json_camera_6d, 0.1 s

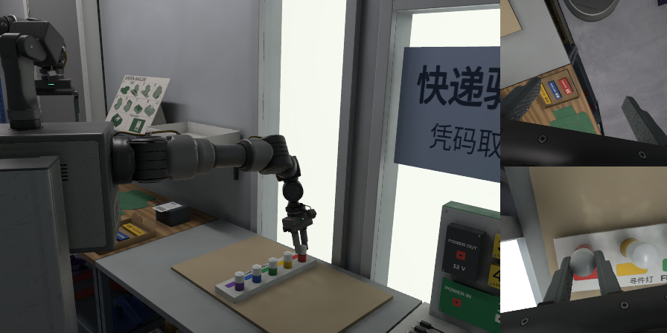R 180 287 1517, 16 98 10, -69 18 -70, 29. L -599 -149 1345, -1 97 25, -98 4 -19, 110. Base. Camera 737, 0 -97 -25
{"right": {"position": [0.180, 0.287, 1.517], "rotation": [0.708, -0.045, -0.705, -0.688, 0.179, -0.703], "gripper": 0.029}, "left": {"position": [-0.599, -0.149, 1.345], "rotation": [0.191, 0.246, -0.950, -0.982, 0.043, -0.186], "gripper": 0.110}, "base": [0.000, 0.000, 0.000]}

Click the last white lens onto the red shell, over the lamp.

{"right": {"position": [0.180, 0.287, 1.518], "rotation": [0.707, -0.045, -0.706, -0.689, 0.180, -0.702], "gripper": 0.039}, "left": {"position": [-0.599, -0.149, 1.345], "rotation": [0.191, 0.246, -0.950, -0.982, 0.043, -0.186], "gripper": 0.110}, "base": [0.000, 0.000, 0.000]}
